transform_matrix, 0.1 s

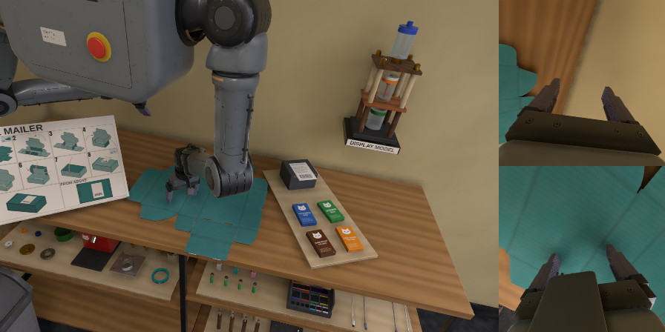R 293 15 21, 15 19 -97, 79 -61 0, 90. L 448 241 280, 63 10 -77, 73 25 64, 80. Base. Camera -538 -465 836, 79 22 -57, 34 -94 10
right matrix: 0.595 0.790 0.145 0.293 0.768 -0.613 0.185 0.015 0.235 0.001 -0.972 0.021; gripper: 0.090
left matrix: -0.258 0.729 0.634 0.448 0.962 0.254 0.101 0.241 -0.087 0.636 -0.767 0.280; gripper: 0.080
base: 0.000 0.000 0.000

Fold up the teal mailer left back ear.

right matrix: 0.595 0.791 0.144 0.293 0.768 -0.612 0.189 0.015 0.237 -0.002 -0.971 0.018
left matrix: -0.258 0.729 0.634 0.448 0.962 0.253 0.101 0.241 -0.087 0.636 -0.767 0.280
